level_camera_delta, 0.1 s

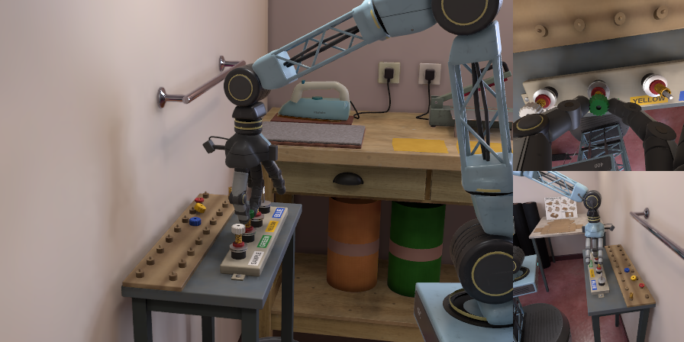R -17 525 1467, 0 100 0, 37 0 93, 21, tips 0 -23 175, 30 124 158, 0 21 178, -30 126 155. Camera 607, 0 28 96, 100 0 0

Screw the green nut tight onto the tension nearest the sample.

R500498500500528500485t500527487i500503497m500459477r500500500
